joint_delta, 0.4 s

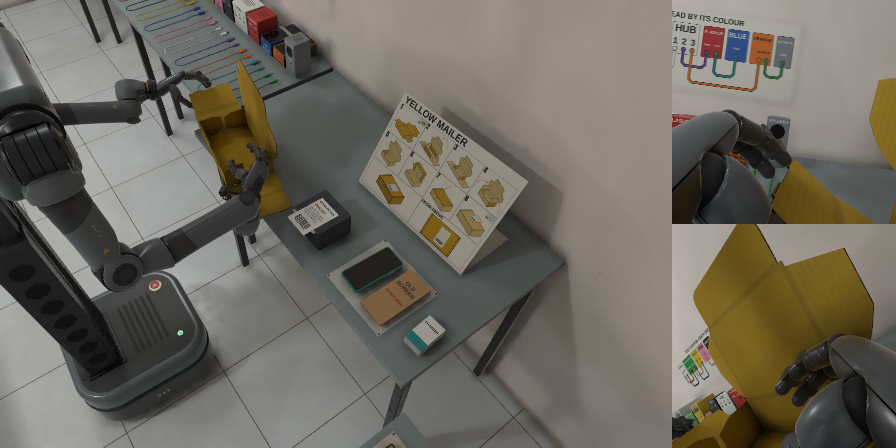R joints -1 20 -10 90 119 -47 -31, 516 -68 86, 1 99 -17, 94 5 33, 52, tips 21 15 123, 27 83 125, 6 84 124, -16 85 121. L joints -18 27 -13 98 -7 9 75, 539 263 85, 61 -61 -50, -79 -39 -48, 69, tips 16 -4 123, 27 -89 125, 6 -90 125, -16 -89 121. Torso joints 717. Base. Camera 138 -1083 1125, 35 50 -79, 83 -56 1

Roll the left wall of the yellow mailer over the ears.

R503498498486500497503504t496496500i500500500m500500500r500499500 L560627396511556541592499t501499500i500500500m500500500r500500500 B500500500
